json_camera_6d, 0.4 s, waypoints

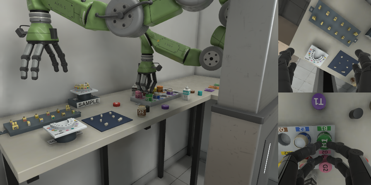R 36 -9 960, -1 97 26, -71 17 -68, 8, tips 19 -12 146, 18 11 145, -18 12 146, -18 -12 146. L -302 -69 625, 0 97 25, 23 -25 94, 126, tips 18 74 147, 18 -74 147, -18 -74 147, -18 74 147. Base. Camera 304, 1 -97 -26
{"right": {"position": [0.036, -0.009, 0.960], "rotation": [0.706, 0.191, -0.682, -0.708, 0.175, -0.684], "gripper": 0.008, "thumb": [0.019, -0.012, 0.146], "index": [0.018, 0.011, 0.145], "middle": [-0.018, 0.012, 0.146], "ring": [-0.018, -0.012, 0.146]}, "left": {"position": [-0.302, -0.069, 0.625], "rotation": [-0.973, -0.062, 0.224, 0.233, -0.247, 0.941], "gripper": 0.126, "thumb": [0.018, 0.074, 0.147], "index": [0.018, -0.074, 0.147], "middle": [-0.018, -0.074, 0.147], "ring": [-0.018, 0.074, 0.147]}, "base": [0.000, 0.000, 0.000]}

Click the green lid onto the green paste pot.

{"right": {"position": [0.038, 0.006, 0.963], "rotation": [0.706, 0.190, -0.682, -0.708, 0.175, -0.684], "gripper": 0.015, "thumb": [0.018, -0.015, 0.147], "index": [0.018, 0.015, 0.147], "middle": [-0.018, 0.014, 0.146], "ring": [-0.018, -0.014, 0.147]}, "left": {"position": [-0.302, -0.069, 0.625], "rotation": [-0.972, -0.062, 0.225, 0.233, -0.246, 0.941], "gripper": 0.126, "thumb": [0.018, 0.074, 0.147], "index": [0.018, -0.074, 0.147], "middle": [-0.018, -0.074, 0.147], "ring": [-0.018, 0.074, 0.147]}, "base": [0.000, 0.000, 0.000]}
